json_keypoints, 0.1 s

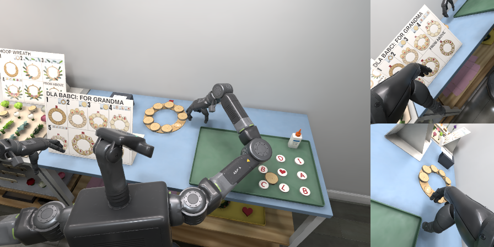R 581 -316 65, 1 -1 -100, 45 90 0, 64, tips 15 7 124, 24 86 125, 7 87 125, -10 41 66, -22 39 59. L 340 308 146, 3 -3 -100, -79 61 -4, 96, tips 15 12 123, 21 -106 124, 4 -106 125, -13 -107 122, -28 -104 102. Base. Camera -246 -168 880, 70 -7 -71, -11 -99 -1
{"right": {"points": [580.7, -314.6, 185.5, 562.7, -353.2, 65.7, 600.2, -277.9, 65.3], "thumb": [14.8, 7.2, 124.4], "index": [24.0, 86.0, 125.2], "middle": [6.6, 86.7, 125.3], "ring": [-9.6, 40.6, 65.8], "little": [-21.5, 38.9, 59.4]}, "left": {"points": [336.0, 312.0, 266.2, 293.5, 343.5, 143.8, 385.6, 273.2, 148.7], "thumb": [15.1, 12.0, 123.1], "index": [21.1, -105.7, 124.2], "middle": [4.0, -106.2, 125.3], "ring": [-12.5, -106.9, 121.5], "little": [-28.1, -104.4, 102.2]}, "base": [0.0, 0.0, 0.000]}

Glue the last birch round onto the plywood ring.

{"right": {"points": [523.2, -361.6, 185.8, 499.7, -397.0, 65.9, 546.3, -326.7, 65.7], "thumb": [14.9, 7.4, 124.4], "index": [24.0, 86.2, 125.2], "middle": [6.5, 86.9, 125.3], "ring": [-9.6, 40.6, 65.3], "little": [-21.4, 38.9, 59.5]}, "left": {"points": [336.0, 312.0, 266.0, 293.5, 343.6, 143.7, 385.7, 273.3, 148.5]}}
